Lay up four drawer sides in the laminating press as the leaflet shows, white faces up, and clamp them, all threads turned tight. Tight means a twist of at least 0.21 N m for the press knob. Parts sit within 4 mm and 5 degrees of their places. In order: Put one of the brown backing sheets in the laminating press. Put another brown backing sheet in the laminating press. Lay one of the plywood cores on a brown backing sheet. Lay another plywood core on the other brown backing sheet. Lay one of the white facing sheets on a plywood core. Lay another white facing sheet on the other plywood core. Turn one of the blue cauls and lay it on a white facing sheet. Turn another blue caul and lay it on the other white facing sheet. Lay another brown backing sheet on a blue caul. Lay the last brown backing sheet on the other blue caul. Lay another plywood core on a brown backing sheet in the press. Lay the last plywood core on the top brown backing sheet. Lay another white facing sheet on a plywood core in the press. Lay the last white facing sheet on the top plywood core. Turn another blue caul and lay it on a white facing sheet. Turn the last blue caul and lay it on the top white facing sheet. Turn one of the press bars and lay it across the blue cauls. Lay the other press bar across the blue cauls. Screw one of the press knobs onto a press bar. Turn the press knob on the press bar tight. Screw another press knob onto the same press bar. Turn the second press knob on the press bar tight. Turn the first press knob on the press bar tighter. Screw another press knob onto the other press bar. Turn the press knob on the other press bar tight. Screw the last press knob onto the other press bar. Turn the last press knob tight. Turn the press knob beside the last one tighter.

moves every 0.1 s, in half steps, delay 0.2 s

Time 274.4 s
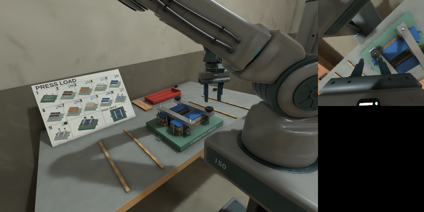C525 R551565396501600500400501501043e490470342

B444501487
B438501488
B433501485
B429501484
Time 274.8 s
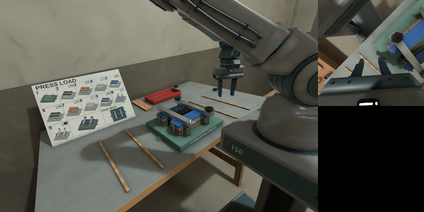C525 R571565407501600500400501505043e506470355

B427501485
B427501485
B428501484
B429501484
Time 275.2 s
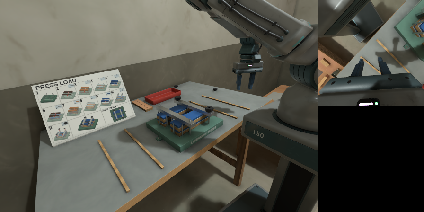C525 R600565423501600500400501509043e532470372

B432501485
B437501487
B443501488
B449501490
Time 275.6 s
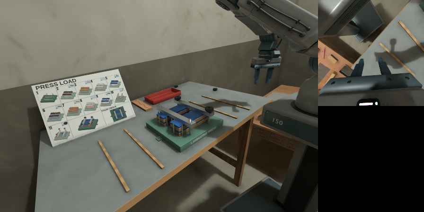C525 R629565436500600500401500514043e559470389

B457501492
B466501494
B475500496
B484500498
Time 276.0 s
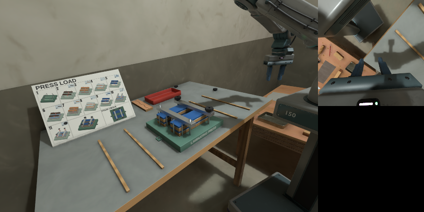C525 R649565445500600500401500517043e580470401

B494500498
B502500493
B509500484
B515500472
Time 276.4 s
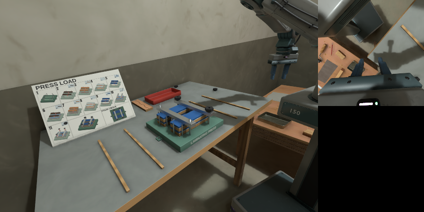C525 R655565448500600500402500517043e587470405

B520500460
R500500500 B525499450
B530499441
B534498433
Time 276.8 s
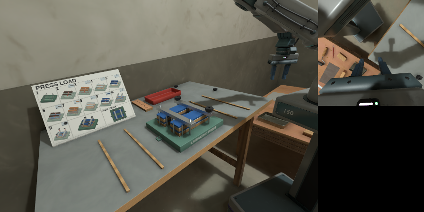C525 R654565446501600500403501526043e584470409

B538498427
B540497420
B542497418
B543496414
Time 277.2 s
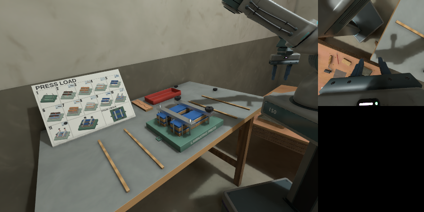C525 R654565444500600500410500543043e578470420

B544496415
R500500500 B544496416
B543497420
B540497424
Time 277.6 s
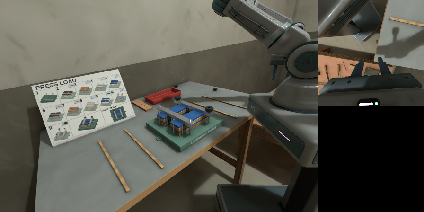C525 R653565441500600500423501564043e573470436

B537497428
B533497435
B530498444
B525498455
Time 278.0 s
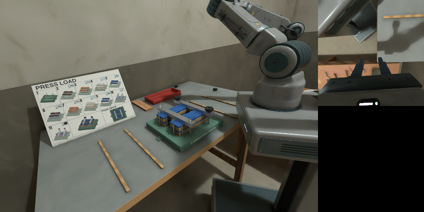C525 R651565438500600500439501579043e572470451

B520499465
R500500500 B514499474
B508499485
hold
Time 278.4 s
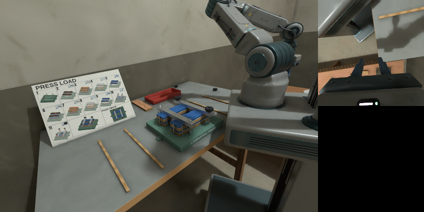C525 R650565438500600500449501586043e573470461

R500500500
hold
hold
R490500512500490500500 B500500500
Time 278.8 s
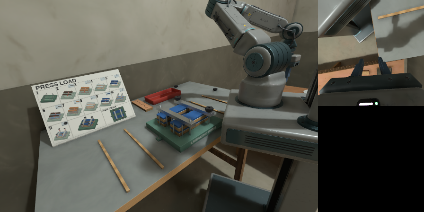C525 R650565438500600500451501587043e573470463

R482500528500476500500
R468500550500460500500
R456502564500446500500
R447502579500436500500
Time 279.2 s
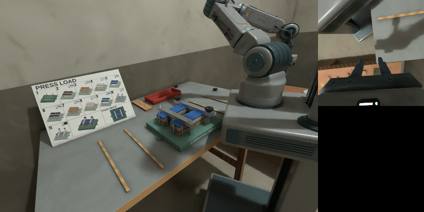C525 R647565441500600500441501581043e571470462

R441502588500428500500
R438502593500424500500e445494465
R438502593500424502500e455496469
R438502593500424502500e466496475
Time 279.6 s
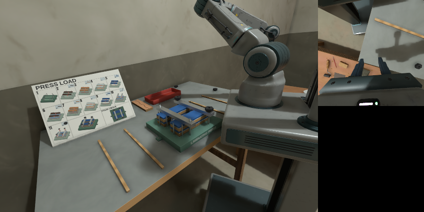C525 R636566458501600499411501545043e558468455

R438502593502424502500e475494477
R438502593502424502500
R438502593500424500500
R440502594500424500500
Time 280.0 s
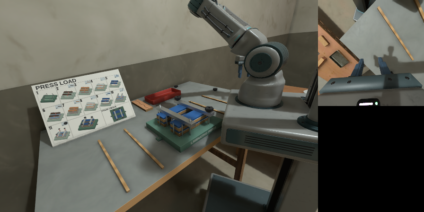C525 R623566477500600500400500492043e550467450

R438502593500424502500
R438502593500426502500
R440502593500426502500e499514513
R441508588502424502500e500518518
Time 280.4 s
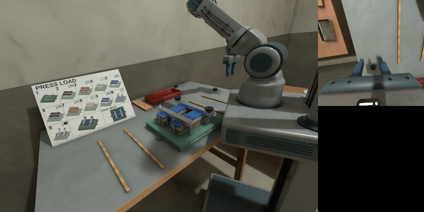C525 R610567496500600499419500441043e548468448

R446516581502424502500
R461538557500428500500
R478562533500432500500
R493576514500438502500
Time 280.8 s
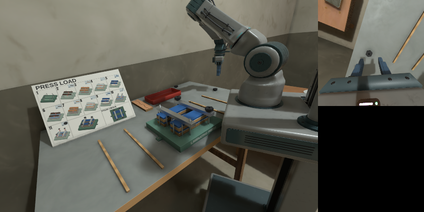C525 R598569514500600500461500408043e548471452

R499576504502446502500
R502560500502460500500
R502540498500472500500
R500518498
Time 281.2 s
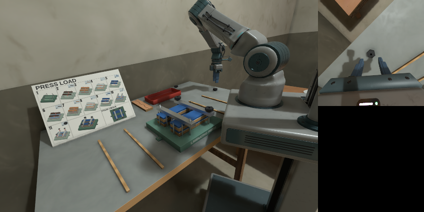C525 R596584517500600500502500400043e552476458

hold
hold
hold
hold
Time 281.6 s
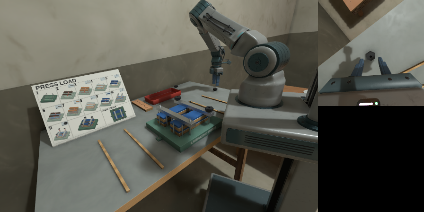C525 R596588516500600500511500401043e553478460

R500514500500498500500
R500530500
R500540500
R500538500e497526513
R500532500
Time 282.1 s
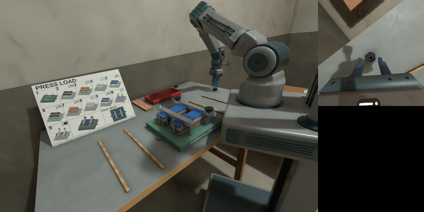C525 R596591517500600500512500401043e553479461

R500522500
R500512500
hold
hold
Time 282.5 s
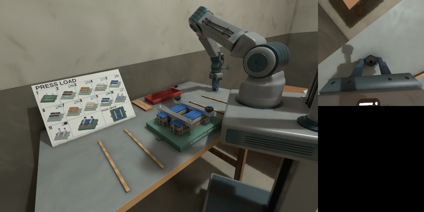C525 R596597517500600500512500401043e553483463

hold
R500500500500500500473
hold
hold
hold
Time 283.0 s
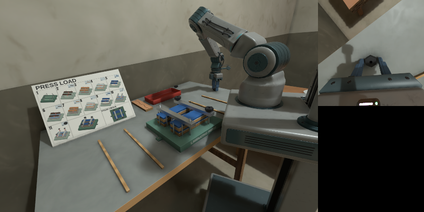C525 R596598517500600500512500401035e553484464

R500490500
R500476500
R500454500502488500500
R500434500500466500500
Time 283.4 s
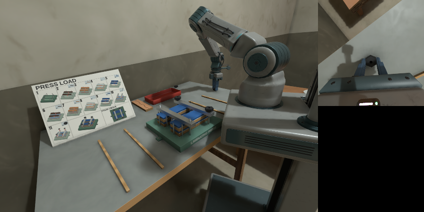C525 R596596517500600500512500401030e553483463

R500414500500446500500
R500404500500430500500
R500398498500422500500
R500398500498420500500e525436456
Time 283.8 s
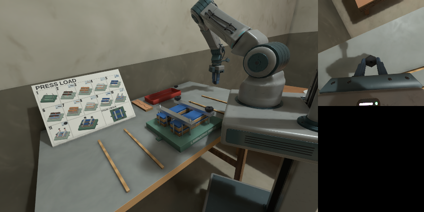C525 R596582517500600501538500408030e555474458

R490410490498420500500e521442453
R473436471498420500500e513444446
R452464449500420500500
R438484431500420500500
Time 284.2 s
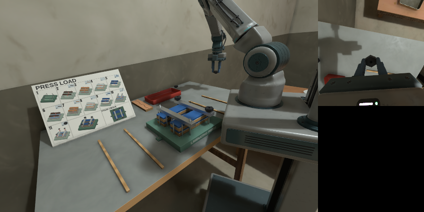C525 R595562515500600500582500443030e560461449

R430496423500418500500
R428500419500418500500
R428500419498420500500
R428500421498420500500
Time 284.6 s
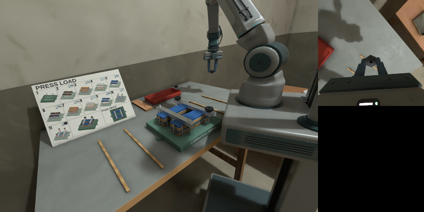C525 R582559501500600501600500498030e562449435

R428500421500420500500
R428500421500420500500
R430500419500420500500
R430500421498420500500
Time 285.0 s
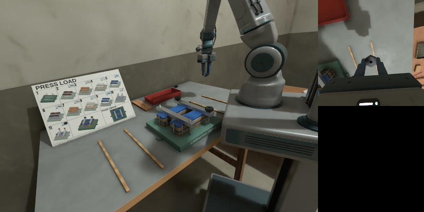C525 R567560484500600501585500553030e566441422

R430500421498420500500
R432498422498422500500
R438500421500424500500
R445500424500428500500
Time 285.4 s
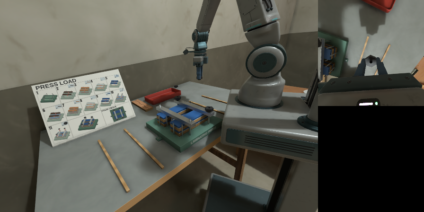C525 R553560468500600500542500591030e570437412

R454500426500434500500
R463498430498438500500
R469500431498442500500
R476500434498446500500
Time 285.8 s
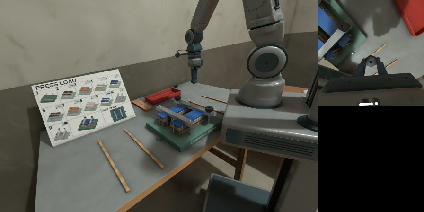C525 R542560452500600501492499600030e573435405

R480500437500450500500
R483500438500452500500
R483500440498452500500
R485500440498452500500
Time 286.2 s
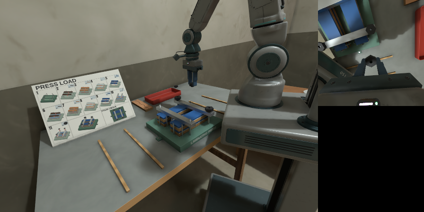C525 R537560439500600501455500589030e576433400

R485500440498454500500
R487500439500454500500
R485500440500454500500
R485500440500454500500
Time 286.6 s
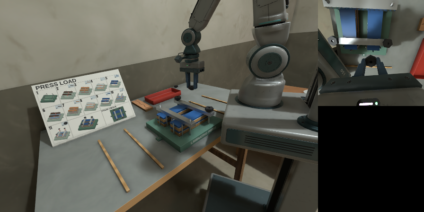C525 R534560426500600500428500570030e579432396

R485498440498454500500
R485498440498452500500
R485500440498452500500
R485500440500454500500
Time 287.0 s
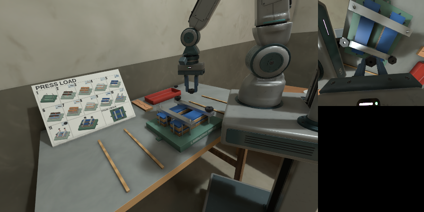C525 R531559414500600500409500542030e581432393

R485500440500454500500
R485500440498454500500
R486500442498452500500
R486500442498454500500
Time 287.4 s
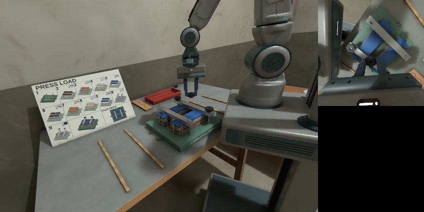C525 R528560401500600501400500509030e581432391

R485500440500454500500
R485500440500454500500
R485500440498452500500
R485500440498454500500
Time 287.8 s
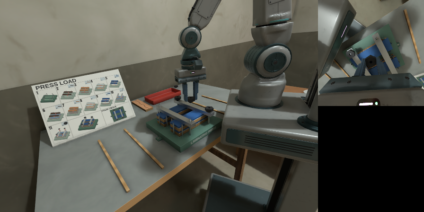C525 R525560389500600501403500476030e580432389

R487500448498458500500
R489500459500468500500
R493500475500480500500
R498500488
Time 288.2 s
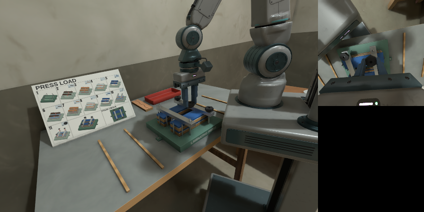C525 R522560377500600500415500447030e577432387

hold
hold
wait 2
R500510500
R500524500
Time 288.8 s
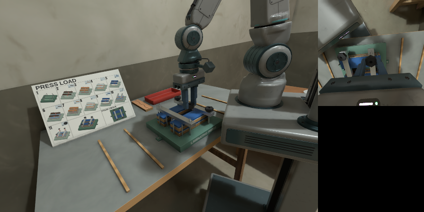C525 R522560375500600500419500442030e575433387

R500536500
R500540500e460510492
R500536500e463510491
R500526500e472508494
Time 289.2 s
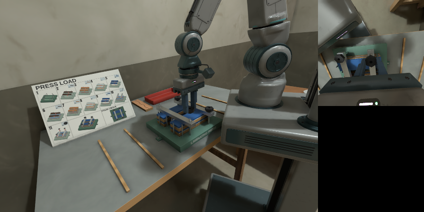C525 R521565375500600500419500442030e571434387

R500514500
hold
hold
hold
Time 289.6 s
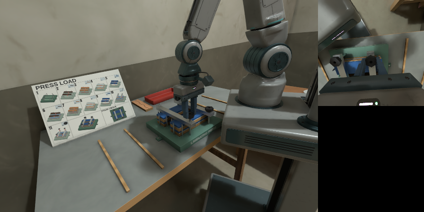C525 R521570374500600500419500442030e565435385

R500504502
R500508502
R500512502
R500512500
R500514500
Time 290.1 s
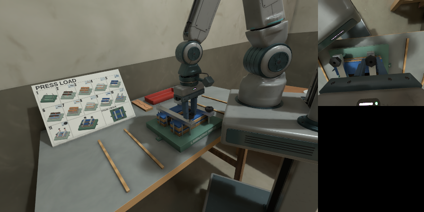C525 R521571375500600500419500442030e564436385

R500512502
R500508502
hold
hold
